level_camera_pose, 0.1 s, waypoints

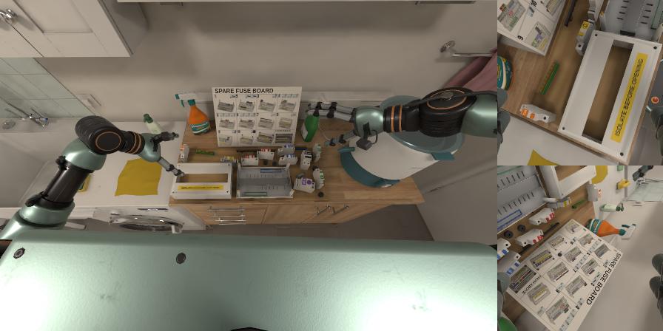R 214 373 336, -69 61 39, -59 -79 17, 126, tips 0 -75 146, 12 74 147, -12 74 147. L -259 503 326, 33 88 34, 29 25 -92, 126, tips 0 75 145, 12 -74 147, -12 -74 147. Base. Camera 759, 0 87 49, 100 0 0
R554593334431561539441421517126t500500500i500500500m500500500 L435626331533588534529525408126t500500500i500500500m500500500 B500500500

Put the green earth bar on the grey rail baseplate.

R556589344433540562469408525126 L435626331534588534529524407126
